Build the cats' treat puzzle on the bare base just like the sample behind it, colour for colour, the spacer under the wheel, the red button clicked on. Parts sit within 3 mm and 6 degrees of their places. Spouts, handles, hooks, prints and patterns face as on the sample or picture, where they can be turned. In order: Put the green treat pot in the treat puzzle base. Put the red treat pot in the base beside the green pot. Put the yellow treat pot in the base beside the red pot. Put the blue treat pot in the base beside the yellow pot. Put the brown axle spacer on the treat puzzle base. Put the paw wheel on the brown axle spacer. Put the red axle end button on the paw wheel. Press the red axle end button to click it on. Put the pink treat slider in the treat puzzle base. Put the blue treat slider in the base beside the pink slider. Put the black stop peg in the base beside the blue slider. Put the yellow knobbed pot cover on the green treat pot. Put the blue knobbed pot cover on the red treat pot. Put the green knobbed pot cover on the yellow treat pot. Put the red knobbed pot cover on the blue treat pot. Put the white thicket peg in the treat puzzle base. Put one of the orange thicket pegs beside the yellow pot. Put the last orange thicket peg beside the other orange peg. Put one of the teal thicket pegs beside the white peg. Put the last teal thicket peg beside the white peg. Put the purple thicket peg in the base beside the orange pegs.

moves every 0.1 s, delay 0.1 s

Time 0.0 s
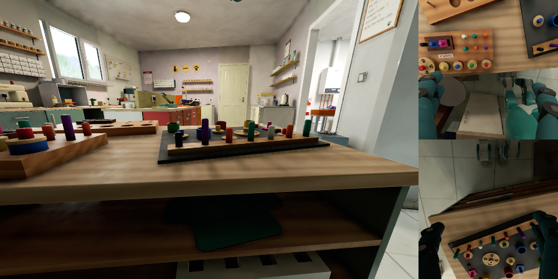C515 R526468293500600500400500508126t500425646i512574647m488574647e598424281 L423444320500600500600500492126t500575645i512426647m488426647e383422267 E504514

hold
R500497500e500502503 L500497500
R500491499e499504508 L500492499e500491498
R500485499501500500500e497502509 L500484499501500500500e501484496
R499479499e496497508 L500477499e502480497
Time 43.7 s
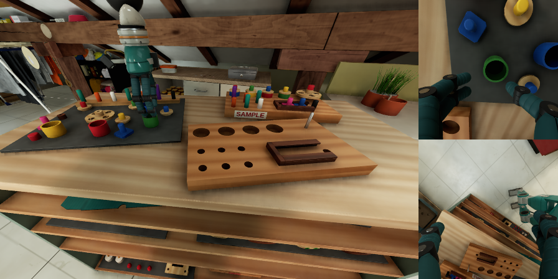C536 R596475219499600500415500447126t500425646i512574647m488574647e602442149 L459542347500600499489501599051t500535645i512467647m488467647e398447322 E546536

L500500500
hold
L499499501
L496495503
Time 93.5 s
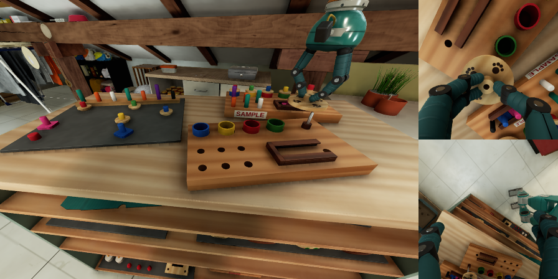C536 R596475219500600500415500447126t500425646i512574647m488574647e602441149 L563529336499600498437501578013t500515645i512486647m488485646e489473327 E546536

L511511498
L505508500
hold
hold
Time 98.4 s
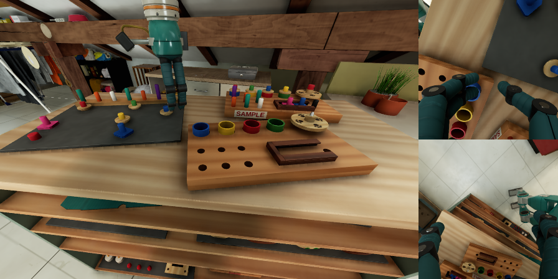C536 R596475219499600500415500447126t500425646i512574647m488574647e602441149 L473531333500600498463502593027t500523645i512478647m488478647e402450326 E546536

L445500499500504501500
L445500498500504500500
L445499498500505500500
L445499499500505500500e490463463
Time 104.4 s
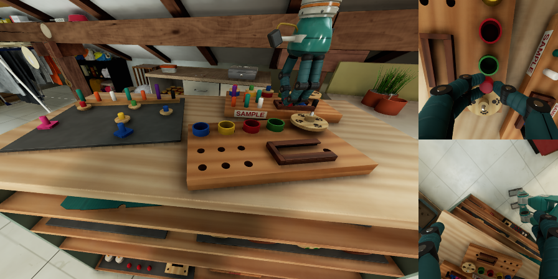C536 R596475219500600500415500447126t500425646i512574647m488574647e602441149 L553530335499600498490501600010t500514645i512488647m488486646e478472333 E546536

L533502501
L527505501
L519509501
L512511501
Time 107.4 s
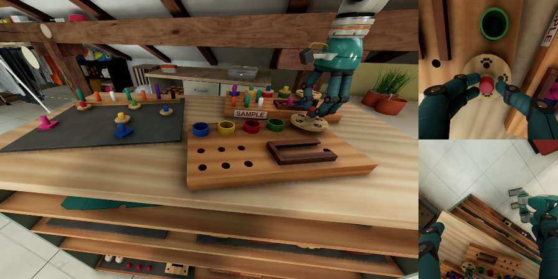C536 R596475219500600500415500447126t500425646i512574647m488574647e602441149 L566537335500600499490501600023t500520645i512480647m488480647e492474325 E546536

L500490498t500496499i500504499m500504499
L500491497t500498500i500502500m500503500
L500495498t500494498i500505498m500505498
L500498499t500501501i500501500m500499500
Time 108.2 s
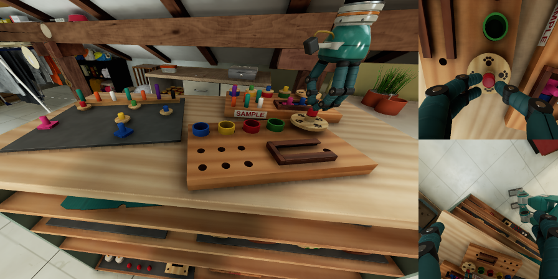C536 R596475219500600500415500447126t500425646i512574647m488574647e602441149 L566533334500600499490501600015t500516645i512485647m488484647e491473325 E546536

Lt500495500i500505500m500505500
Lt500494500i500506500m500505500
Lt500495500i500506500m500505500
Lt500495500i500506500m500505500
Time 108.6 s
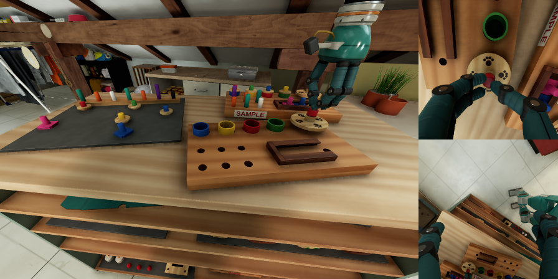C536 R596475219500600500415500447126t500425646i512574647m488574647e602441149 L566533334500600499490501600003t500510646i512491647m488490647e492473325 E546536

Lt500495500i500505500m500505500
L500501500t500499500i500502500m500501500
L500503500t500493497i500506497m500506498
L500506500t500484492i500513494m500512495
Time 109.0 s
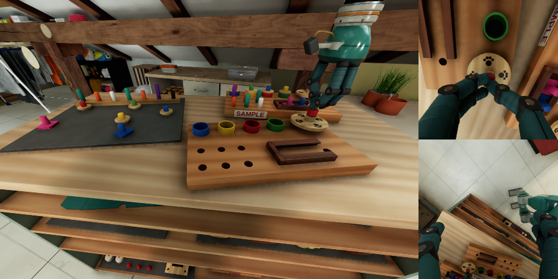C536 R596475219500600500415500447126t500425646i512574647m488574647e602441149 L566533334500600499490501600000t500506645i512495647m488494646e492473325 E546536

L500509500t500477486i500519490m500519491
L500511500t500478486i500519490m500517491
L499515501t500480487
L499517502t500480487m500516491
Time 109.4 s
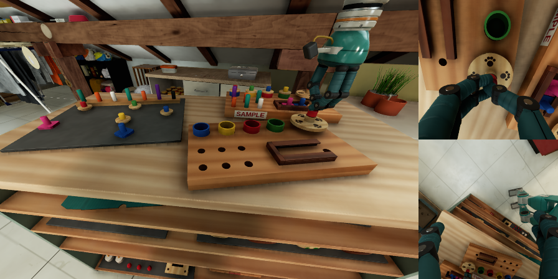C536 R596475219500600500415500447126t500425646i512574647m488574647e602441149 L567535334500600499490501600000t500501643i512499644m488498644e492474325 E546536

L499517503m500515492
L499516503t500481488
L499511503
L499504503i500516492
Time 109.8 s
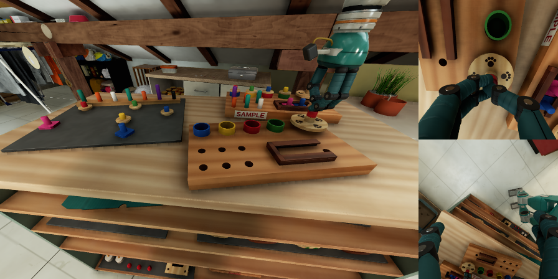C536 R597475219499600500415500447126t500425646i512574647m488574647e602442149 L567535334500600499490501600000t500501642i512499644m488498644e492474325 E546536

L499499503t500488493i500510495m500509495
R500498501500500499500 L499494503t500500499i500500499m500500499
L500494502500499500500t500517503i500484502m500485502
L500496500t500519502i500485501m500484501
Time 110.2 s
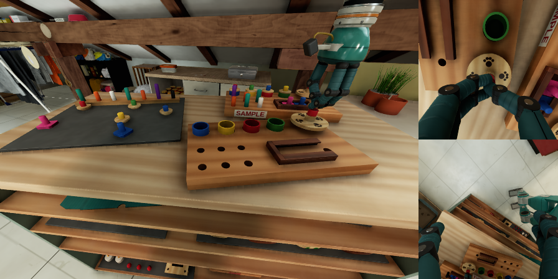C536 R596474219500600500415500447126t500425646i512574647m488574647e602441149 L566533334499600499490501599000t500504643i512496645m488495645e492472325 E546536

Lt500519503i500483502m500483502
Lt500510501
hold
hold
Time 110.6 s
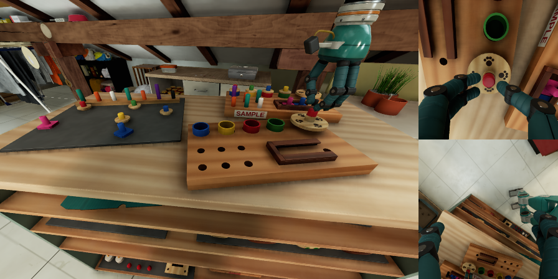C536 R596475219500600500415500447126t500425646i512574647m488574647e602441149 L566533334499600499489501599026t500522646i512479647m488479647e492472325 E546536

hold
L500501500
L500505502
L500510503
L500512502
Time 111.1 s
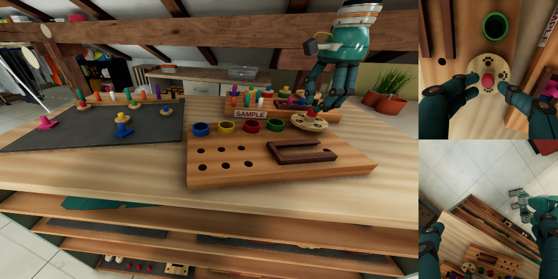C536 R596475219500600500415500447126t500425646i512574647m488574647e602441149 L566535335499600499489501599027t500522646i512479647m488479647e492473325 E546536

L500511500
L500507500
hold
hold
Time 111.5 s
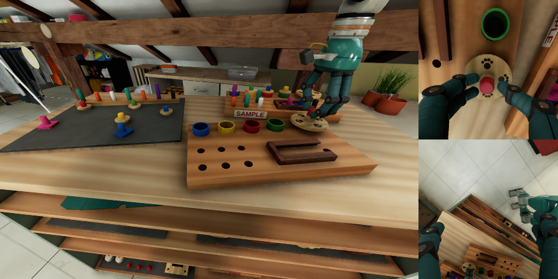C536 R596475219500600500415500447126t500425646i512574647m488574647e602441149 L566537335499600499489501599027t500522646i512479647m488479647e492475325 E546536

hold
Lt500494500i500506500m500505500
hold
Lm500505500
Lt500494500i500506500m500505500
Lt500497500i500506500m500505500
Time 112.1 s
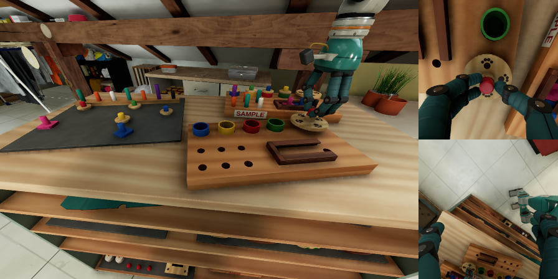C536 R596475219500600500415500447126t500425646i512574647m488574647e602441149 L566537335499600499489501599016t500517646i512485647m488483647e492475325 E546536

Lt500499500i500501500m500501500
Lt500498499i500501499m500501499
hold
L500500500
L500499500
L500498500
L500497500
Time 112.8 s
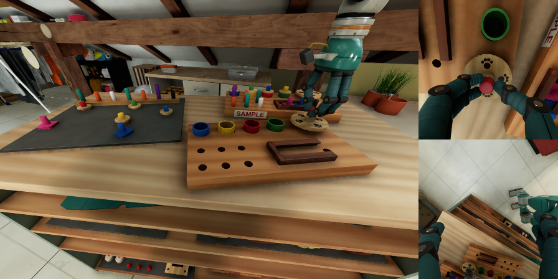C536 R596475219500600500415500447126t500425646i512574647m488574647e602441149 L566537335499600499489501599015t500516646i512485647m488483647e492475325 E546536

L500497500
hold
hold
Lt500499500i500501500m500501500
Lt500499500i500500499m500500499
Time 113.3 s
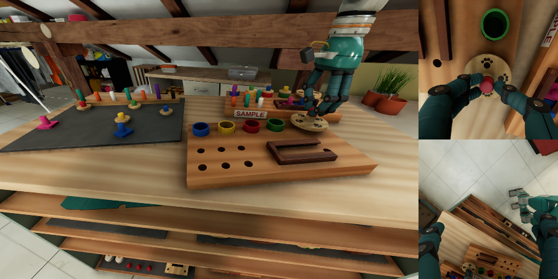C536 R596475219500600500415500447126t500425646i512574647m488574647e602441149 L566537335499600499489501599016t500516646i512485647m488483647e492474325 E546536

Lt500501500i500498500m500498500
Lt500503500i500497500m500497500
Lt500504499i500496500m500496500
Lt500506499i500494500m500495500
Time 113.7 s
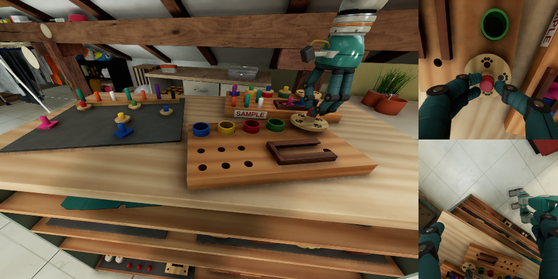C536 R596475219500600500415500447126t500425646i512574647m488574647e602441149 L566536335499600499489501599021t500519646i512482647m488481647e492474325 E546536

Li500496500m500498500
Lm500499500
Lt500501500
hold
L499495500
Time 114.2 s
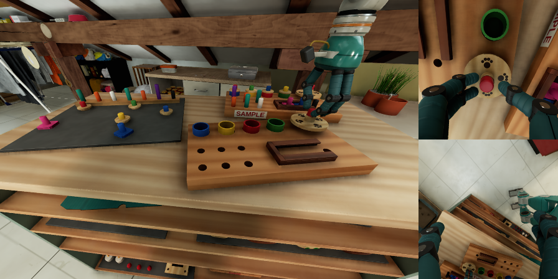C536 R596475219500600500415500447126t500425646i512574647m488574647e602441149 L566536335499600499489501599028t500523646i512478647m488478647e492474325 E546536

L499487500
L488482501t500499500i500502500m500501500
L469483501
L454489503
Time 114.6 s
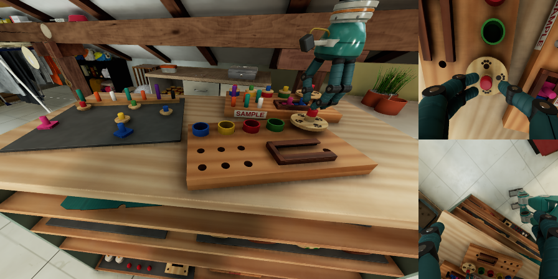C536 R596475219500600500415500447126t500425646i512574647m488574647e602441149 L560530335499600499489501599027t500523645i512480647m488479647e484471330 E546536

L447496503t500499500m500501500
L445501503t500497500i500502500m500503500
L445502503t500499500m500501500
L445502503t500499500m500501500
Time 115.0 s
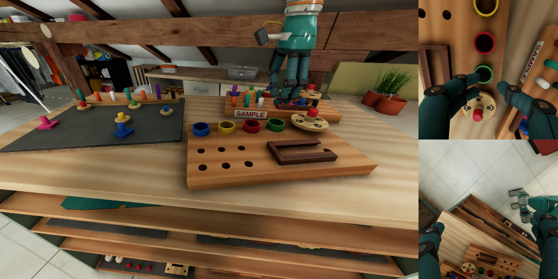C536 R596475219500600500415500447126t500425646i512574647m488574647e602441149 L536529337500600499489501599023t500521645i512481647m488481647e461471338 E546536

L445503503t500499500i500502500m500501500
L445503503
L446503503
L446503503t500499500i500499500m500501500
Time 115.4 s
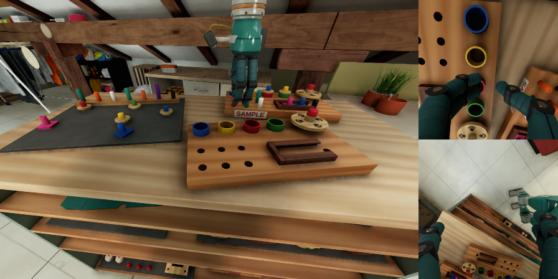C536 R596475219500600500415500447126t500425646i512574647m488574647e602441149 L512531339500600499489501599021t500520645i512483647m488481647e437467339 E546536

L446502503500499500500e449480490
L445502503
L445502503
L445503504499500501500
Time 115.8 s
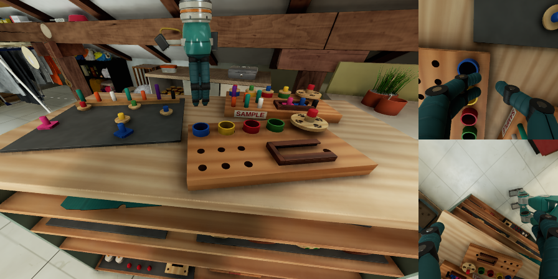C536 R596475219500600500415500447126t500425646i512574647m488574647e602441149 L488532341501600499488501599021t500519645i512482647m488482647e414458333 E546536

L445503504
L446502503
L446502503
L446502503
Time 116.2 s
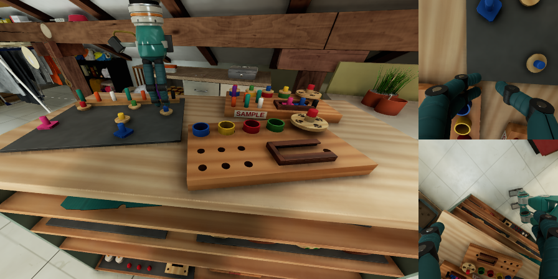C536 R596475219500600500415500447126t500425646i512574647m488574647e602441149 L464533342500600499488501599021t500519645i512482647m488482647e398444321 E546536

L446502504
L446502504
L446503504500499500500
L445503504
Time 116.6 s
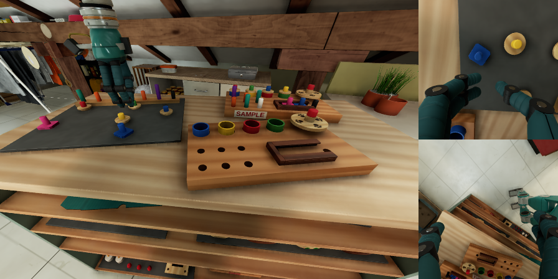C536 R596475219500600500415500447126t500425646i512574647m488574647e602441149 L440534344501600499487501599021t500519645i512482647m488482647e392430308 E546536

L445502504e492483477
L446502504
L446502504
L445502503
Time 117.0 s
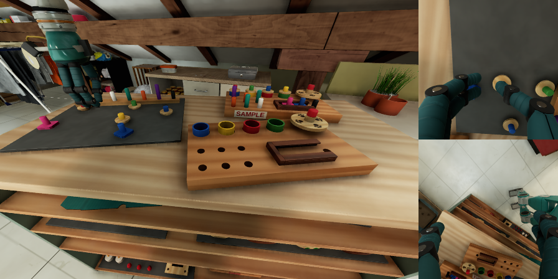C536 R596475219500600500415500447126t500425646i512574647m488574647e602441149 L416535346501600499487501599021t500519645i512482647m488482647e389424300 E546536

L445502504
L446503504500499500500
L445503504
L448505504
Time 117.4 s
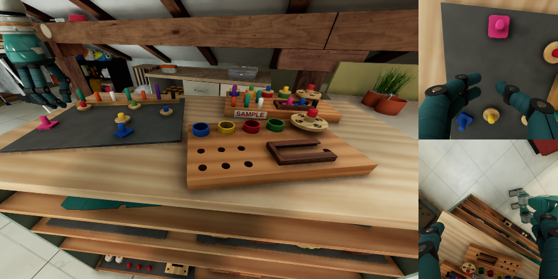C536 R596475219500600500415500447126t500425646i512574647m488574647e602441149 L392536348501600499486501599021t500519645i512482647m488482647e386423296 E546536

L452508503
L464512502
L478515501500500501500
L490512501
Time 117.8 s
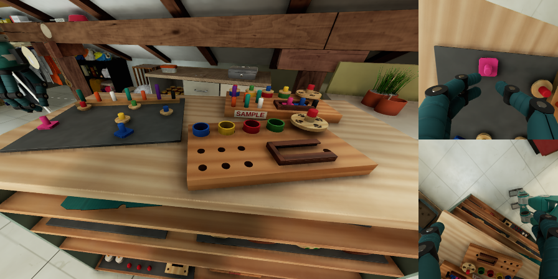C536 R596475219500600500415500447126t500425646i512574647m488574647e602441149 L376541349501600499486501599021t500519645i512482647m488482647e385428298 E546536

L496505500
hold
hold
L501500500
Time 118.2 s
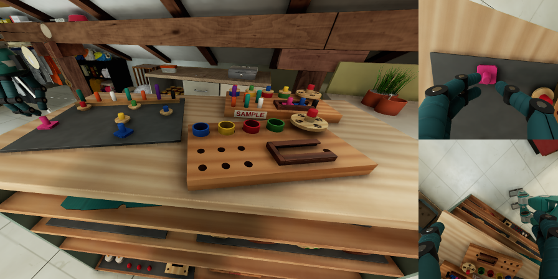C536 R596475219500600500415500447126t500425646i512574647m488574647e602441149 L375543349500600499486501599021t500519645i512482647m488482647e385429299 E546536

R500500500 L501504500
L500510500
L500514500t500495500i500506499m500505500
L500513500
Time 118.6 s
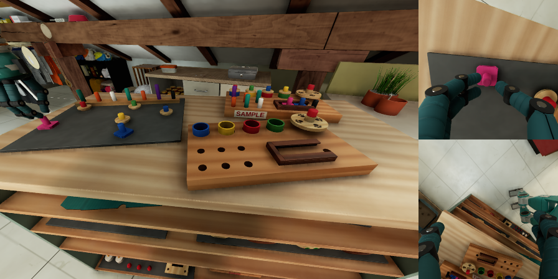C536 R596475219500600500415500447126t500425646i512574647m488574647e602441149 L375546349500600499486501599019t500518645i512482647m488483647e385431301 E546536

L500509500t500495500i500506500m500505500
Lt500495500i500505500m500505500
Lt500495500i500505500m500505500
Lt500499500i500506500m500505500
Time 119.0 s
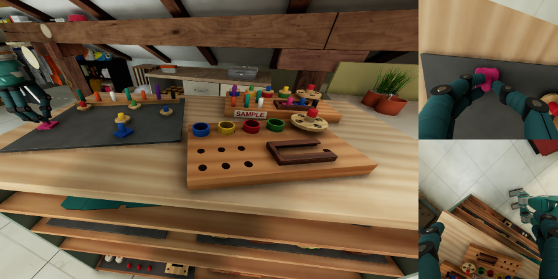C536 R596475219500600500415500447126t500425646i512574647m488574647e602441149 L375549349500600499486501599008t500513646i512489647m488488647e385432302 E546536

L500496500t500498499i500502499m500502499e497500495
L501488500t500493497i500504498m500505498
L510479499t500488495i500506497m500507497
L524472496t500488495i500507497m500507497
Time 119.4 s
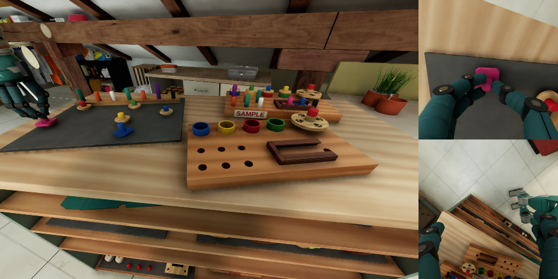C536 R596474219500600500415500447126t500425646i512574647m488574647e602441149 L377543349500600499486501599006t500512645i512490647m488489647e384429298 E546536

L538473492i500508496m500509496
L547480491i500509496
L551488491e505488495
L552494490i500508497e504493500
